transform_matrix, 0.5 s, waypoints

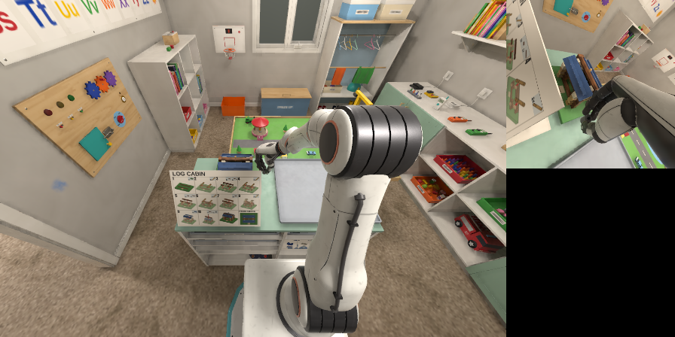R 621 96 172, -1 -1 -100, 76 65 -2, 11, tips 22 47 176, 34 81 178, 8 79 178, -14 61 80, -31 59 73. Base. Head 0 48. Camera 21 157 842, 67 0 -74, 0 -100 0
matrix: -0.648 0.761 -0.010 0.621 0.761 0.648 -0.013 0.096 -0.003 -0.017 -1.000 0.172; gripper: 0.011; thumb: 0.022 0.047 0.176; index: 0.034 0.081 0.178; middle: 0.008 0.079 0.178; ring: -0.014 0.061 0.080; little: -0.031 0.059 0.073
base: 0.000 0.000 0.000
head: 0.001 0.837

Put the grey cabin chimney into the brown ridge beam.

matrix: -0.804 0.595 -0.008 0.692 0.595 0.804 0.001 0.215 0.007 -0.004 -1.000 0.213; gripper: 0.000; thumb: 0.023 0.055 0.174; index: 0.033 0.077 0.176; middle: 0.009 0.074 0.176
head: -0.001 0.836
